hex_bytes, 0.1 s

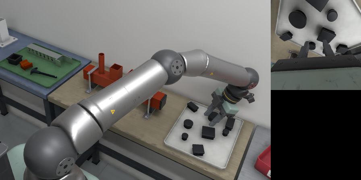R 339 814 859, -37 93 5, 23 14 -96, 41. Base. Camera 882, 4 63 78, 100 -6 0

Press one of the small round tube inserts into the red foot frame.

8758507DC7A28AA78A9FA800800800
